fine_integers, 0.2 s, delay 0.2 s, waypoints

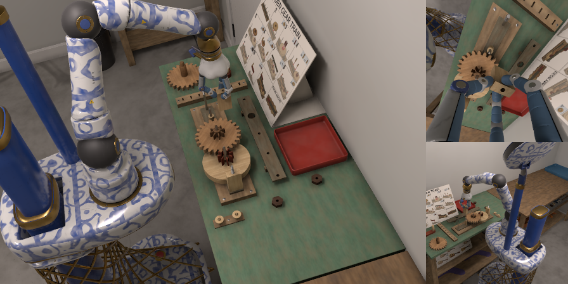R 432 157 1033, 3 -1 -100, 100 -1 3, 18, tips 0 -16 145, 16 9 146, -15 8 146. Base. Camera 268 -951 2092, 7 66 -75, 96 -25 -13
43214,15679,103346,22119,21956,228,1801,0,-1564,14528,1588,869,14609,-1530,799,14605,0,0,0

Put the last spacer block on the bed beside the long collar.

39409,24927,105346,22427,21955,-40,389,0,-1164,14328,493,517,14160,-330,500,14005,12,-30,5
